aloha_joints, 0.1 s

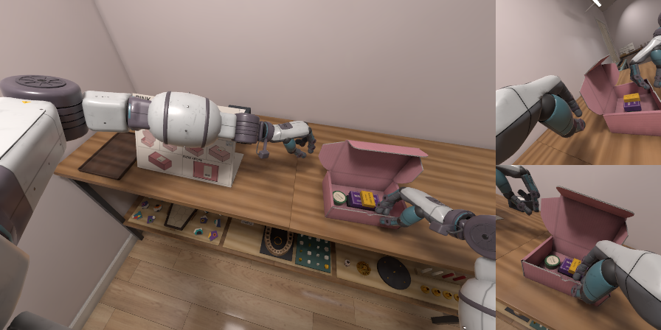R joints 11 30 14 129 45 -79 13, 541 -322 82, 7 27 -96, 99 6 8, 11, tips 22 42 153, 30 74 155, 6 73 155. L joints 98 43 -103 107 27 -7 61, 693 -60 148, 18 -51 -84, -53 67 -52, 0, tips 22 -44 153, 25 -72 155, 9 -54 93. Torso joints 516. Base. Head 14 49. Camera 165 20 636, 64 16 -75, 25 -97 0
[1.714, 0.752, -1.803, 1.864, 0.473, -0.128, 1.065, 0.00, 0.022, -0.044, 0.153, 0.025, -0.072, 0.155, 0.009, -0.054, 0.093, 0.188, 0.524, 0.240, 2.248, 0.783, -1.379, 0.233, 0.10, 0.022, 0.042, 0.153, 0.030, 0.074, 0.155, 0.006, 0.073, 0.155, 0.516, 0.000, 0.000, 0.000, 0.250, 0.851]

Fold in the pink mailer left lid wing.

[1.753, 0.704, -1.857, 1.795, 0.498, -0.033, 1.055, 0.00, 0.021, -0.048, 0.153, 0.024, -0.068, 0.155, 0.009, -0.054, 0.092, 0.176, 0.518, 0.237, 2.239, 0.777, -1.361, 0.223, 0.02, 0.022, 0.046, 0.153, 0.030, 0.068, 0.155, 0.006, 0.068, 0.155, 0.516, 0.000, 0.000, 0.000, 0.250, 0.851]
